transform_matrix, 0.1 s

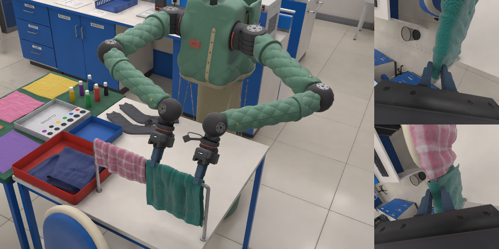R 957 223 276, 50 0 -87, -87 0 -50, 20. L 957 406 277, 50 0 -87, -87 0 -50, 20. Base. Camera 1940 863 1242, -74 -38 -56, -48 87 4
right matrix: -0.002 -0.866 0.500 0.957 -1.000 0.001 -0.002 0.223 0.002 -0.500 -0.866 0.276; gripper: 0.020
left matrix: -0.005 -0.865 0.501 0.957 -1.000 0.005 -0.001 0.406 -0.001 -0.501 -0.865 0.277; gripper: 0.020
base: 0.000 0.000 0.000

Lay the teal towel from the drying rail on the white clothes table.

right matrix: -0.001 -0.867 0.498 0.955 -1.000 0.000 -0.003 0.223 0.002 -0.498 -0.867 0.278; gripper: 0.018
left matrix: -0.005 -0.867 0.498 0.956 -1.000 0.005 -0.001 0.406 -0.002 -0.498 -0.867 0.278; gripper: 0.018
